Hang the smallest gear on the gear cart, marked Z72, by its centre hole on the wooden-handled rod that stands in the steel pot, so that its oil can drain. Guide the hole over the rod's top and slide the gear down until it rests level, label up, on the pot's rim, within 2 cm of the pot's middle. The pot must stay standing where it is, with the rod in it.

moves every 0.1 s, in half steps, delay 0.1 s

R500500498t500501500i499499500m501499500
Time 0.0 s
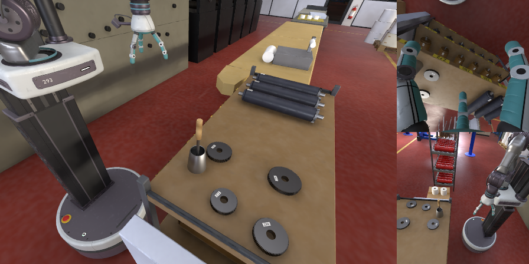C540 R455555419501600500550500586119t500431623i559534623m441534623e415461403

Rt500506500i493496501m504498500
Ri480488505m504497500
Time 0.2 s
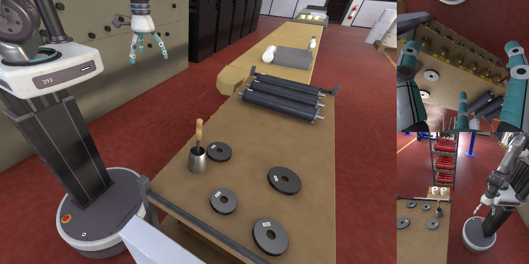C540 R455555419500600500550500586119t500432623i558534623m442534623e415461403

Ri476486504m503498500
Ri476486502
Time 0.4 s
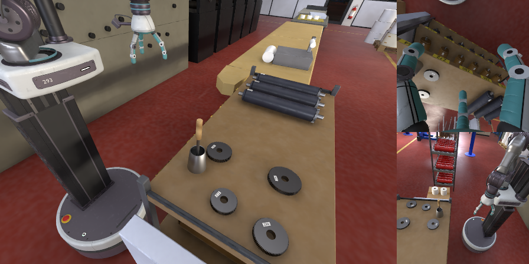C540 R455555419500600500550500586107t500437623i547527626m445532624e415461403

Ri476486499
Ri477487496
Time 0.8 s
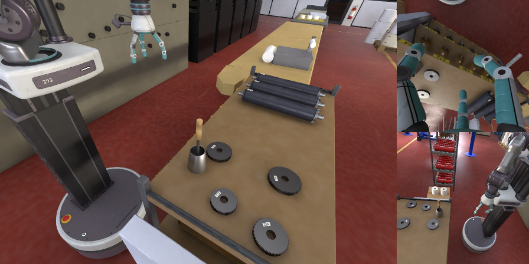C540 R455555419500600500550500586084t500438623i519511626m446531624e415461403

Ri480488488
Ri481489486
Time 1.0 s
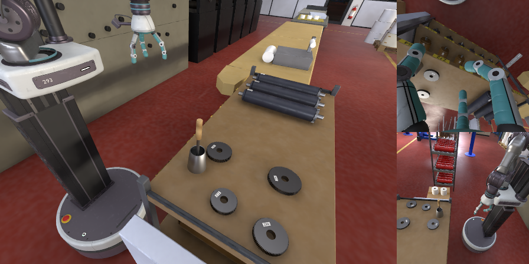C540 R455555419500600500550500586075t500438623i506503620m446531624e415461403

Ri483490484
Ri488493485
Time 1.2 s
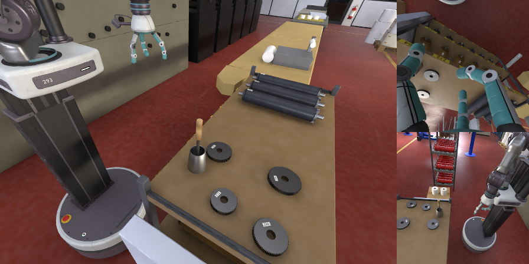C540 R455555419500600500550500586074t500437623i495497611m446531624e415461403

Ri492496487
Ri496498490
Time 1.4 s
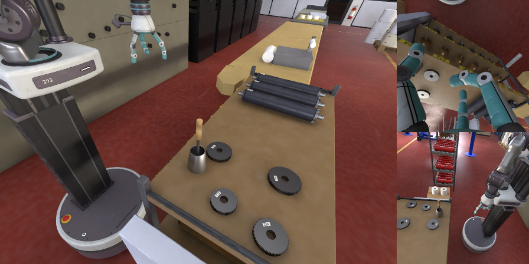C540 R455555419500600500550500586080t500437623i487492602m446531624e415461403

Ri498499491
R497498497i499499491
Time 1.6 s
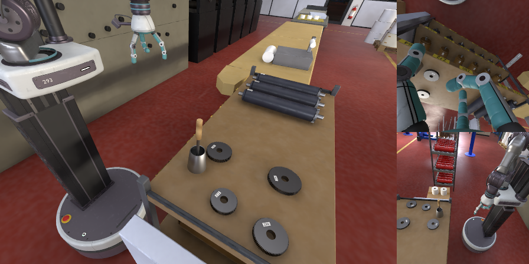C540 R455555419500600500550500586082t500438623i485491596m446531624e415461403

Ri500500492
Ri500500492
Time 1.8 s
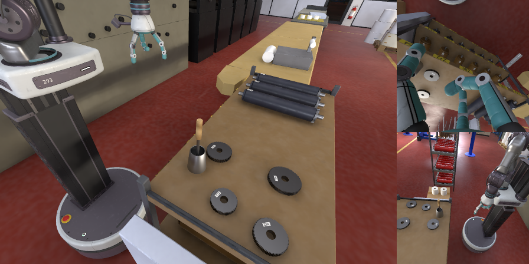C540 R455555419500600500550500586082t500438623i484491590m446531624e415461402

Ri501500492
Ri501500493
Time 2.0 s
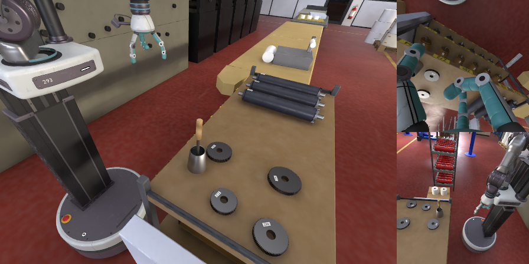C540 R455555419500600500550500586082t500437623i484491584m446531624e414461402

R502500491
R511502472501502498500
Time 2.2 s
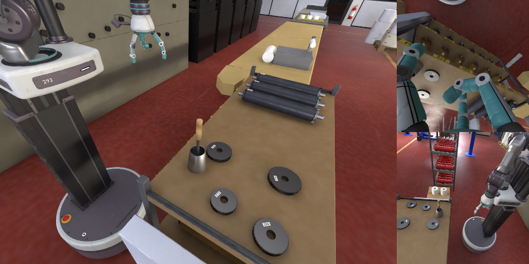C540 R455555419500600500550500586082t500437623i485491580m446531624e415461402

R523504447502504493500
R537506418503506489500
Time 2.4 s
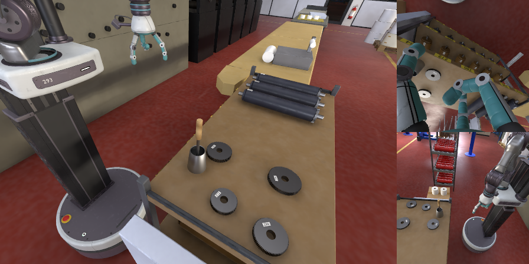C540 R457556416502600500551499586082t500437623i485491580m446531624e415461401

R548510397502508485500
R552512388500506484500
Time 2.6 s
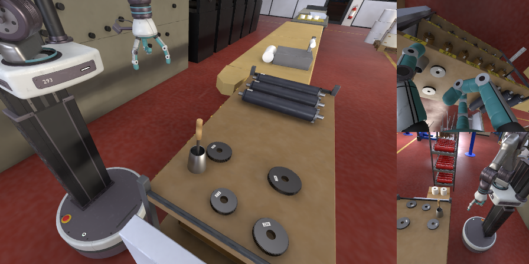C540 R463557403508600501554495584082t500437623i485491580m446531624e417461395

R556514387498504484500
R558514386496502483500
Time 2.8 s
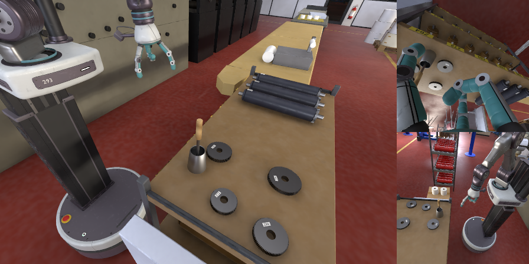C540 R467558395512599501554493584082t500437623i485491580m446531624e418462392

R558516386494498483500
R557516384492494484500
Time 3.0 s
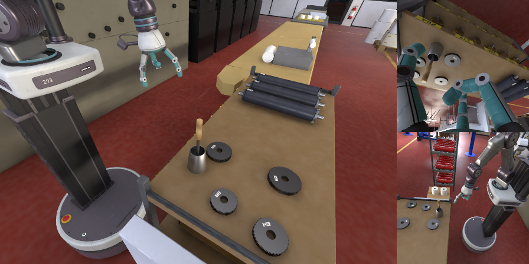C540 R475560381519598498554491584082t500437623i485491580m446531624e423465385

R557518384490492484500
R558522386488488485500
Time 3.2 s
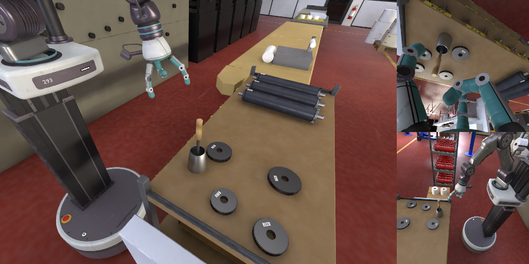C540 R480561372523597496552491585082t500437623i485491580m446531624e424466382

R558524388485486483500
R561526391483482484500
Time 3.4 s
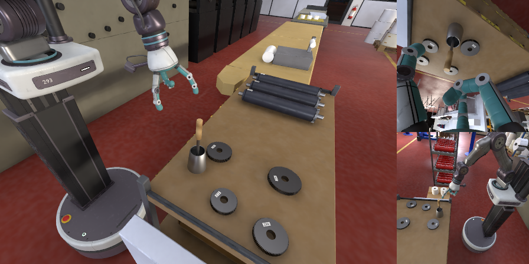C540 R486564361528596493547493588082t500437623i485491580m446531624e428470377

R563528393480478487500
R564534395478474487500
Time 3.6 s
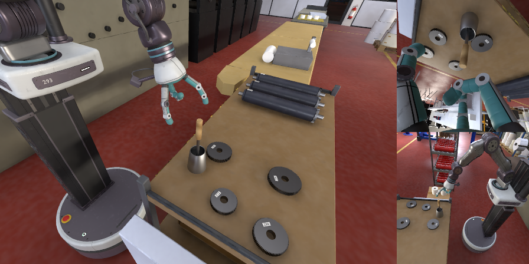C540 R495568347534593488539498592082t500437623i485491580m446531624e434478369

R565538399476472488500
R569542406472468489500
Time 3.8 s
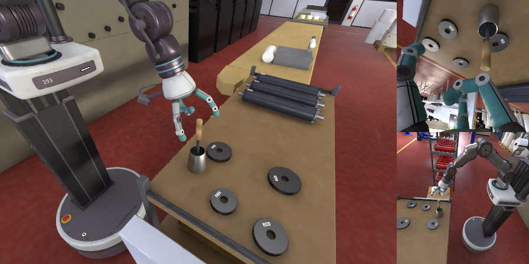C540 R502572336539591484529505596082t500437623i485491580m446531624e438486364

R569546414471466491500
R561546431473468492500
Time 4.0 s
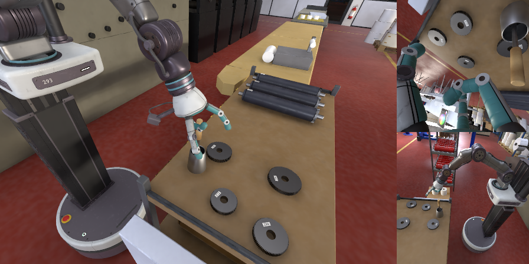C540 R508575329543588481520512597082t500437623i485491580m446531624e440490361

R549540448476472494500
R537532468482478494500
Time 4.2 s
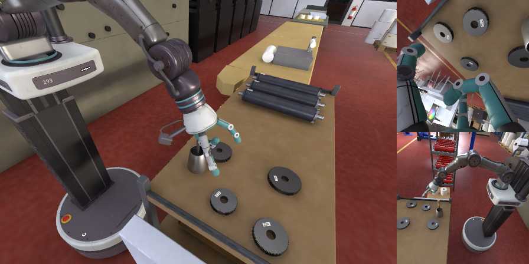C540 R514580322546586478510520597082t500437623i485491580m446531624e443500358

R526522479487484497500
R512510489493492498500
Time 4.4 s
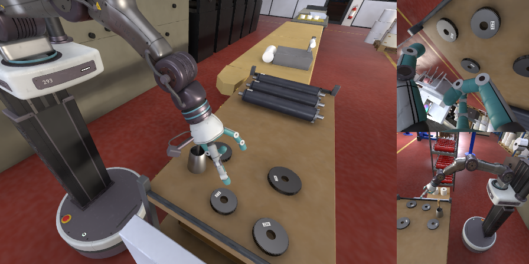C540 R518583320549584476503526596082t500437623i485491580m446531624e444508356

R501502496
hold
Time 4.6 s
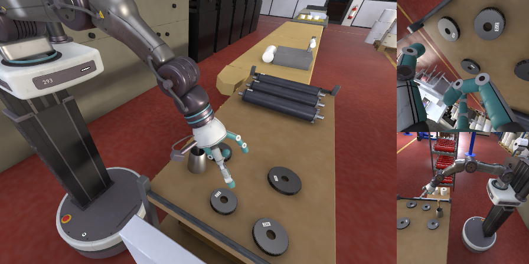C540 R519584319550583475501528596082t500437623i485491580m446531624e445511356

hold
hold
hold
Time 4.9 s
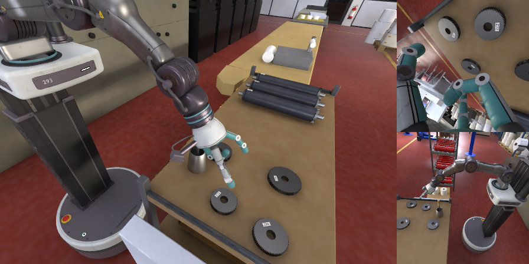C540 R519584319550583475501528596082t500437623i485491580m446531624e445511356

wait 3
R496506501e500508500
R496520501e500522500
R498536499e500538500
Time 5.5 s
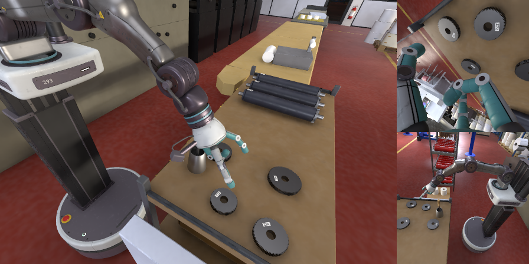C540 R519586319550583475501528596082t500437623i485491580m446531624e445513356

R498546499e502548500
R498552499e502552500
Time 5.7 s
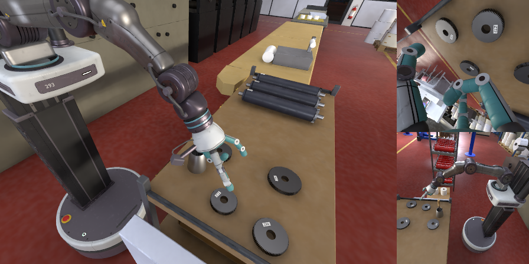C540 R519589319550583475501528596082t500437623i485491580m446531624e445516356

R498544499e500544500
R498534499e500536500
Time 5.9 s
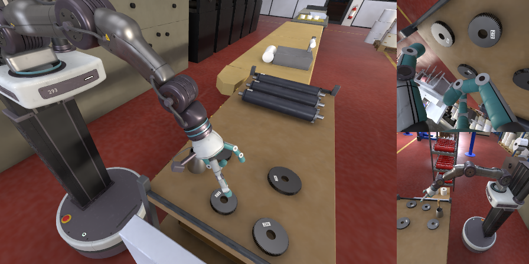C540 R519595319550583475501528596082t500437623i485491580m446531624e445521356

R496528499e500532500
R496534499e500538500
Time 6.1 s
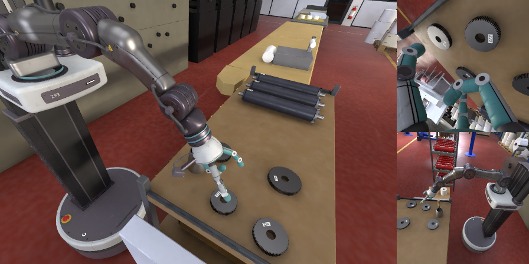C540 R519599319550583475501528596082t500437623i485491580m446531624e445525356

R498540499e500544500
R498538499e500542500
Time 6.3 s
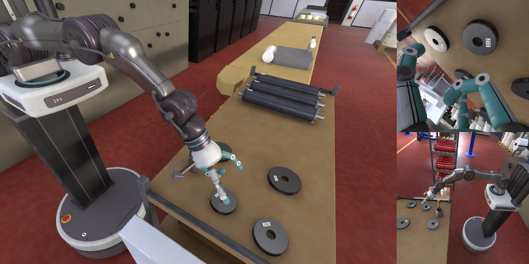C540 R519603319550583475501528596082t500437623i485491580m446531624e445529356

R498538499e500542500
R498538499e500542500
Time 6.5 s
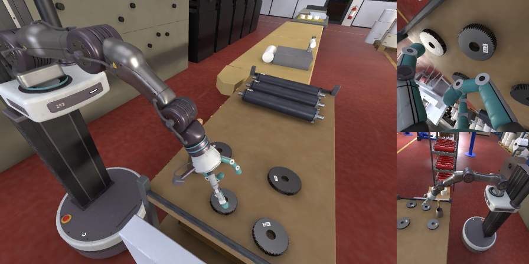C540 R519607319550583475501528596082t500437623i485491580m446531624e445533356

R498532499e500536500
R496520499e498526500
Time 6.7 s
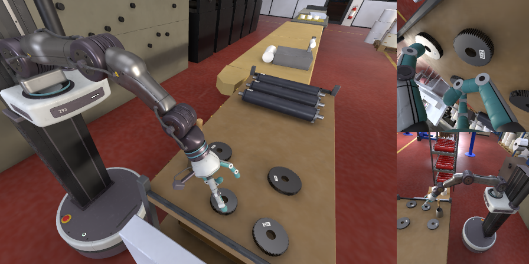C540 R519611319550583475501528596082t500437623i485491580m446531624e445538356

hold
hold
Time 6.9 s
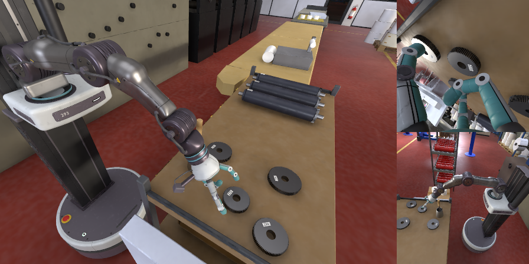C540 R519614319550583475501528596082t500437623i485491580m446531624e445541356

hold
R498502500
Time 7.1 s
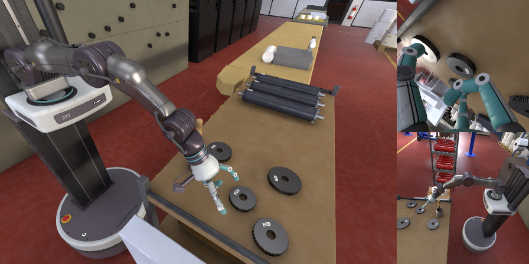C540 R519614319550583475501528596082t500437623i485491580m446531624e445541356

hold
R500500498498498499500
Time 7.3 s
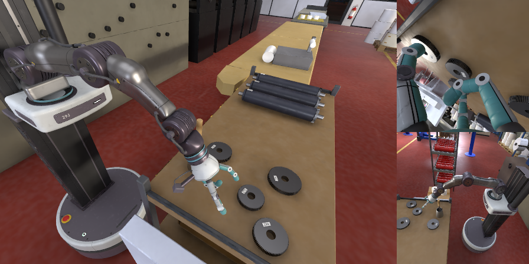C540 R519614319550583475501528596082t500437623i485491580m446531624e445541356

R506500490490492494500
R514500482483484490500
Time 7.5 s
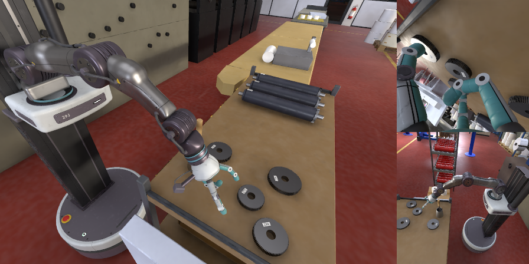C540 R520614319551583475501529596082t500437623i485491580m446531624e445541356

R523502478474478486500
R528502472467476484500
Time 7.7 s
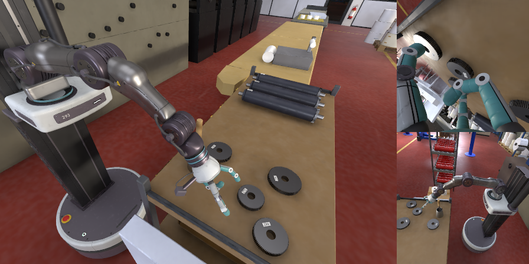C540 R521614317554579473496535594082t500437623i485491580m446531624e445542356

R530504472465476484500
R530506472465478484500
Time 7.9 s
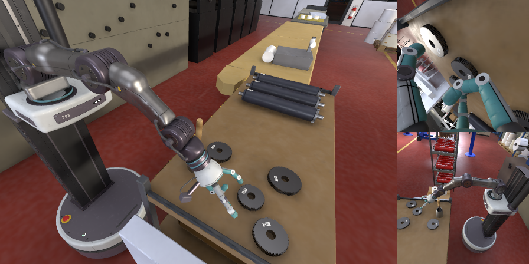C540 R525615314561573469490546588082t500437623i485491580m446531624e445545355

R525508475468482488500
R520508480472486489500
